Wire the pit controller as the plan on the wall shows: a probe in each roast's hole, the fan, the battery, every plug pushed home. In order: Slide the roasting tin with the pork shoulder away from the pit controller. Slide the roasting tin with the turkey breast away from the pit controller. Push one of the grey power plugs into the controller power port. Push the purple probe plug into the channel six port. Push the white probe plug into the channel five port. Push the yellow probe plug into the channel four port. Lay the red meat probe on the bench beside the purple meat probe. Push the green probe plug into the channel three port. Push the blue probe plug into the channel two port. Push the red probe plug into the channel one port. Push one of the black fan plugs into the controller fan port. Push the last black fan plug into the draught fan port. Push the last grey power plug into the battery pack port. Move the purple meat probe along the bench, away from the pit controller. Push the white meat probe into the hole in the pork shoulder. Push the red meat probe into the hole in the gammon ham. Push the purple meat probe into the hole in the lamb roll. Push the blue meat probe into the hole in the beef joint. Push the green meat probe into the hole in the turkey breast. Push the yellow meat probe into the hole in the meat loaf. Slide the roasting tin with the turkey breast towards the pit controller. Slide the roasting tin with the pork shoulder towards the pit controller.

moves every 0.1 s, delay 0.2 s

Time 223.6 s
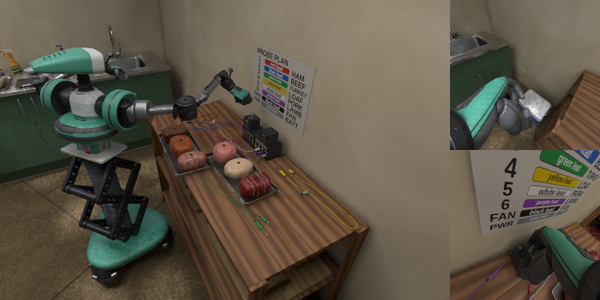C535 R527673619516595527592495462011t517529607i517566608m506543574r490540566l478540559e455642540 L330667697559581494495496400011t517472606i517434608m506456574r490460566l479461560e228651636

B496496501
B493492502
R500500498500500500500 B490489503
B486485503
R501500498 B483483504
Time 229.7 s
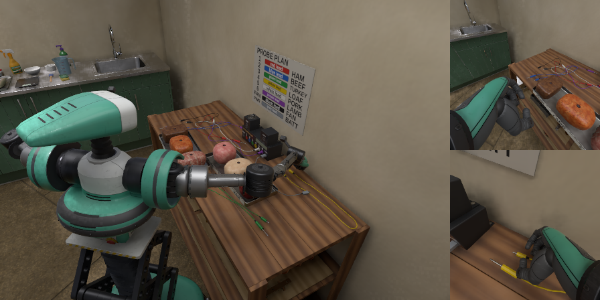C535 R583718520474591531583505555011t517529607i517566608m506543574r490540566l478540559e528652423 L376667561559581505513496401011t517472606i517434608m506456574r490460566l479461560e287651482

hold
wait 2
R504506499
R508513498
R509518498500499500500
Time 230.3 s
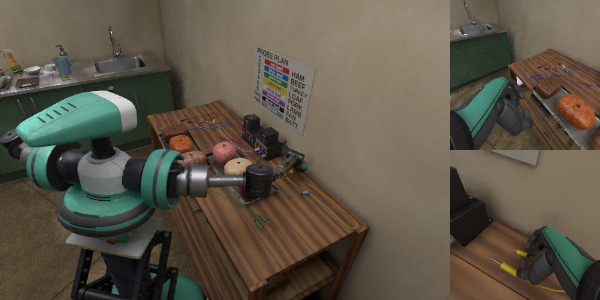C535 R583719519474591531584505555011t517529607i517566608m506543574r490540566l478540559e528653424 L375667561559581505513496401011t517472606i517434608m506456574r490460566l479461560e287651482

R508518499
R504515501
R500511503
R497506505
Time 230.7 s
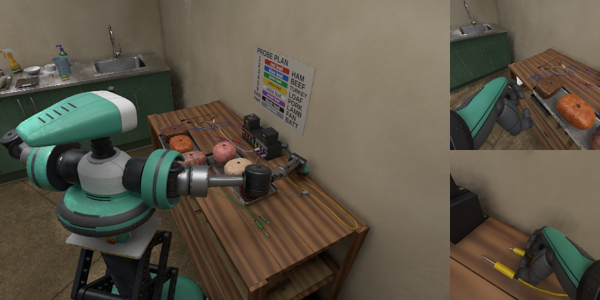C535 R586726519473591531583505556011t517529607i517566608m506543574r490540566l478540559e527657428 L376667561559581505513496401011t517472606i517434608m506456574r490460566l479461560e287651482

R496504506
R496504505
Ri500501501
hold
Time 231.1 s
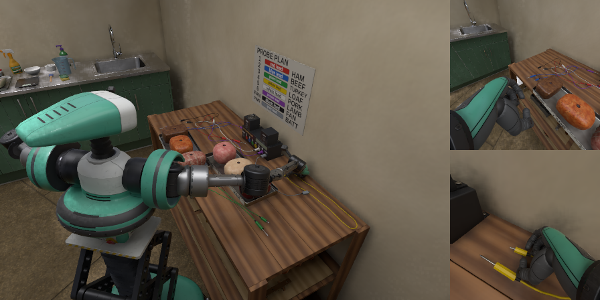C535 R586728521474591532583505555010t517529607i518565607m506543574r490540566l478540559e526658430 L375666561559581505513496401011t517472606i517434608m506456574r490460566l479461560e287651482

hold
Rt500504500i500497502
Rt500505500i500496501
hold
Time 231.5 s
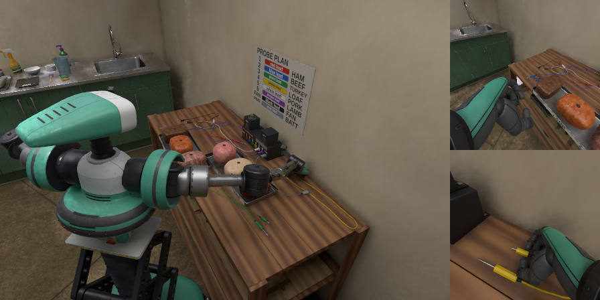C535 R585728521474591532583505555010t517529607i518564607m506543574r490540566l478540559e526658430 L375667561559581505513496401011t517472606i517434608m506456574r490460566l479461560e287651482

Rt500503500i500496501
Ri500496501
Ri500496501
Rt501501498i501497499
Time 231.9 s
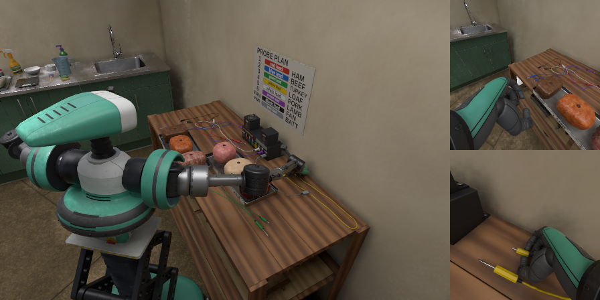C535 R585728521474591532583505555003t517534607i518560607m506543574r490540566l478540559e526658430 L375667561559581505513496401011t517472606i517434608m506456574r490460566l479461560e287651482

Rt501511493i502489493m500500498r500500498l501500498
Rt503520486i504482487m500500497r500500497
Rt503522486i504481487m500500497l501501497
R499499499t503522486i504480487m500500497r500500497
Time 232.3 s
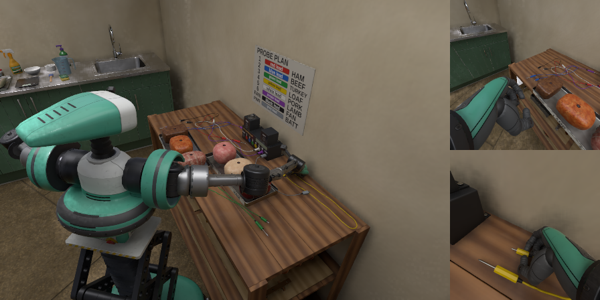C535 R585728521474591532583505555000t518535605i519557606m506543573r490540565l479540558e526658430 L375667561559581505513496401011t517472606i517434608m506456574r490460566l479461560e287651482

R499493499t503522487m500500497r500500497l501500498e502493498
R500483500i504479487m500500497l500500498
R500472500t502518489i503482489m500500497r500500497l500500498
R498463498499502500500t502514492i503485491m500500497l500500498
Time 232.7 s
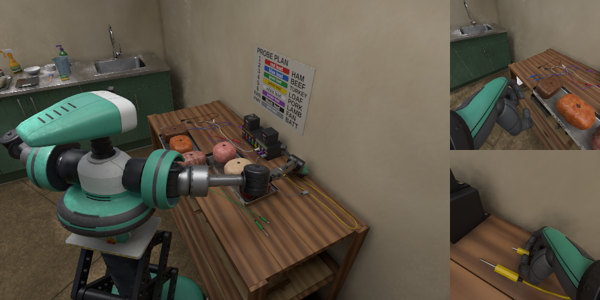C535 R585727521473591531583505555000t518537605i519558607m506543569r490540561l479540555e527656429 L376667561559581505513496401011t517472606i517434608m506456574r490460566l479461560e287652482

R497455496499506500500t501510495i502489494m500500497r500501497l500501498
R496451495498511499500m500500497r500501497l500501498
R495451494498515498500t501513492i502487492l500501498
R494451494498517497500t502516490i502485490m500501498r500501498
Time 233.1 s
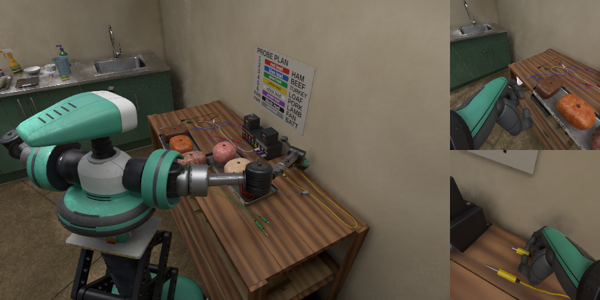C535 R585711520476592532586505551000t518536606i519557607m506543565r490541558l478541553e528650422 L376667561559581505513496401011t517472606i517434608m506456574r490460566l479461560e287651482

R495451494498518497500t502518488i501483488
R495451494498518497500t504520486i502481486m500502499r500502499
R495451495498518497500t504522485i504479485
R495457495498516497500
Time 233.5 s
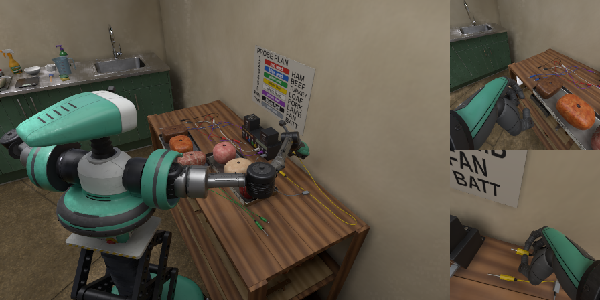C535 R583691518488593534596502528000t517536605i519557607m506544563r490542556l478542551e529646416 L375667561559581505513496401011t517472606i517434608m506456574r490460566l479461560e287651482

R496466496498512498500
R497479498499508499500
R498490500
R499498500t503520487i504480486
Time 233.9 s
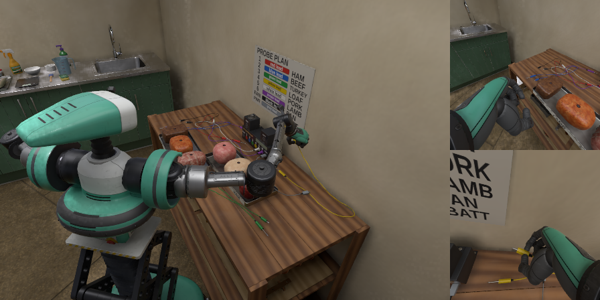C535 R582675515499594534600499508000t518537605i519557607m506546563r490543556l478542551e529644417 L375667561559581505513496401011t517472606i517434608m506456574r490460566l479461560e287651482

Rt503516491i504484490m500500499r499501499l500501499
R500500500t502511494i502487493m500500498r499501498
Rt502508496i502490495m500500499r500501499
hold
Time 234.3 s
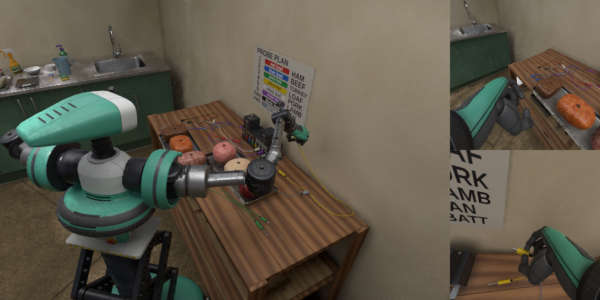C535 R582674515499594534600499506000t518536605i519557607m506546562r490543555l478542550e529644417 L376667561559581505513496401011t517472606i517434608m506456574r490460566l479461560e287651482

Ri500490494m500500501r500500501
hold
hold
hold
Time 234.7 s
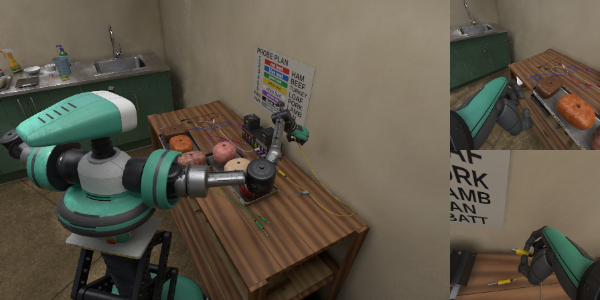C535 R582674516499594533600499506001t518535606i520557607m506546562r490544555l478543550e529644417 L375667561559581505513496401011t517472606i517434608m506456574r490460566l479461560e287651482

hold
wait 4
B503503499
B507507498
B513513496
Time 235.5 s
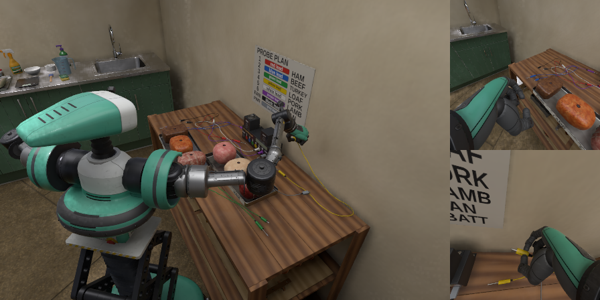C535 R582674515499594534600499507001t518535606i520557607m506546562r490544555l478543550e528644418 L376666561559581505513496401011t517472606i517434608m506456574r490460566l479461560e287651482

B518518495
B523523493
B527528491
B531532490
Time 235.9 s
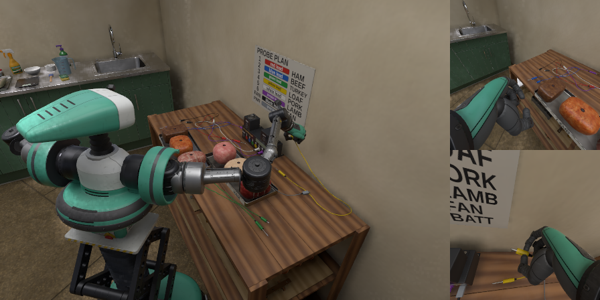C535 R578674521499594534600499505001t518535606i520557607m506546562r490544555l478543550e523644424 L372666570559581504512496401011t517472606i517434608m506456574r490460566l479461560e283651492

B535535489
B538538488
B541542487
B543544487
